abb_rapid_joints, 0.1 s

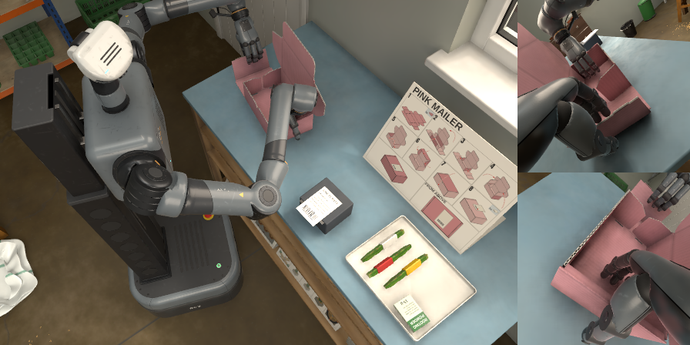R joints 57 18 -58 86 71 -77 -34, 516 98 35, 5 -21 -98, -20 96 -21, 80, tips 17 -2 124, 28 94 125, 6 95 125, -17 95 121. L joints -2 72 4 94 116 -83 -78, 449 429 71, 2 -14 -99, -20 97 -14, 32, tips 17 -22 124, 26 -71 124, 6 -71 124, -15 -71 121. Torso joints 566. Base. Camera 279 -788 1288, 6 51 -86, 97 -24 -7
T_ROB_R: MoveAbsJ [57.0,18.5,-58.0,85.8,71.5,-76.5,-34.2], vmax, fine, tool0;
T_ROB_R: g_MoveTo 79.8;
T_ROB_R: Set_thumb [16.7,-1.6,123.8];
T_ROB_R: Set_index [27.9,94.5,124.6];
T_ROB_R: Set_middle [5.6,94.8,124.7];
T_ROB_R: Set_ring [-16.9,95.0,121.0];
T_ROB_L: MoveAbsJ [-1.7,72.1,3.8,93.6,116.5,-83.1,-78.1], vmax, fine, tool0;
T_ROB_L: g_MoveTo 32.5;
T_ROB_L: Set_thumb [16.8,-22.0,123.9];
T_ROB_L: Set_index [25.7,-70.9,124.4];
T_ROB_L: Set_middle [5.6,-71.0,124.3];
T_ROB_L: Set_ring [-14.7,-71.1,121.1];
Set_torso [565.9];
Set_base [0.0,0.0,0.0];

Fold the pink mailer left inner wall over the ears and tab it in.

T_ROB_R: MoveAbsJ [56.4,18.0,-58.6,84.7,71.0,-75.6,-34.9], vmax, fine, tool0;
T_ROB_R: g_MoveTo 79.5;
T_ROB_R: Set_thumb [16.9,-0.9,123.4];
T_ROB_R: Set_index [27.7,93.9,124.8];
T_ROB_R: Set_middle [5.6,95.2,125.2];
T_ROB_R: Set_ring [-17.1,95.3,120.5];
T_ROB_L: MoveAbsJ [-1.9,72.0,3.8,93.8,116.2,-82.7,-78.1], vmax, fine, tool0;
T_ROB_L: Set_thumb [16.9,-22.6,123.9];
T_ROB_L: Set_index [25.8,-71.0,124.4];
T_ROB_L: Set_middle [5.6,-70.7,124.5];
T_ROB_L: Set_ring [-14.7,-71.1,121.0];
